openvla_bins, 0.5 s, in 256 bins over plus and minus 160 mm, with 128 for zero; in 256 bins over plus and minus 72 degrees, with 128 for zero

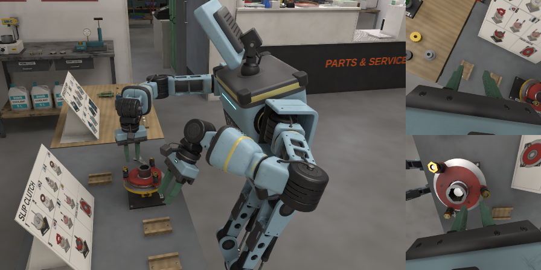R -272 87 1358, -3 89 45, -91 17 -39, 28. L -108 172 1008, -48 86 17, -44 -41 80, 45. Base. Camera 855, 2 -90 -44

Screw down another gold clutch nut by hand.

112 139 116 130 52 90 66 128 128 128 128 128 128 104 128 128 128
